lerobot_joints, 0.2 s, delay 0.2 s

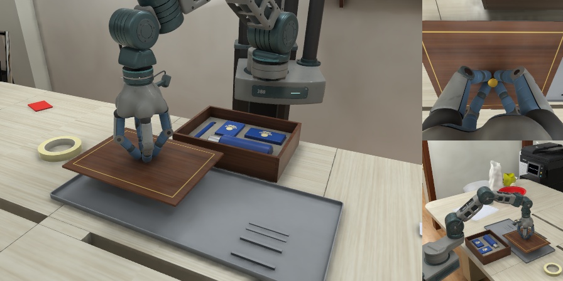R joints 0 36 45 71 0 64 -60, 624 -280 90, 1 0 -100, 90 43 0, 15, tips 0 -17 157, 17 0 157, 0 17 157, -17 0 157. Torso joints 533. Base. Camera 1268 -64 465, -88 -9 -46, -11 99 1
{"j1.pos": -0.3, "j2.pos": 35.6, "j3.pos": 45.2, "j4.pos": 70.7, "j5.pos": -0.3, "j6.pos": 63.8, "j7.pos": -60.3, "grip.pos": 9, "thumb_x.pos": 0.0, "thumb_y.pos": -16.7, "thumb_z.pos": 156.7, "index_x.pos": 17.2, "index_y.pos": 0.0, "index_z.pos": 157.3, "middle_x.pos": 0.0, "middle_y.pos": 17.4, "middle_z.pos": 157.2, "ring_x.pos": -17.0, "ring_y.pos": 0.0, "ring_z.pos": 157.0, "t1.pos": 533.4, "forward.pos": 0.0, "left.pos": 0.0, "turn_left.pos": 0.0}

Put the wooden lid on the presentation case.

{"j1.pos": -9.5, "j2.pos": 45.4, "j3.pos": 28.5, "j4.pos": 91.9, "j5.pos": -0.2, "j6.pos": 59.4, "j7.pos": -61.0, "grip.pos": 0, "thumb_x.pos": 0.0, "thumb_y.pos": 2.6, "thumb_z.pos": 145.4, "index_x.pos": -14.3, "index_y.pos": 0.0, "index_z.pos": 136.9, "middle_x.pos": 0.0, "middle_y.pos": -13.1, "middle_z.pos": 136.7, "ring_x.pos": 12.4, "ring_y.pos": 0.0, "ring_z.pos": 137.6, "t1.pos": 533.5, "forward.pos": 0.0, "left.pos": 0.0, "turn_left.pos": 0.0}
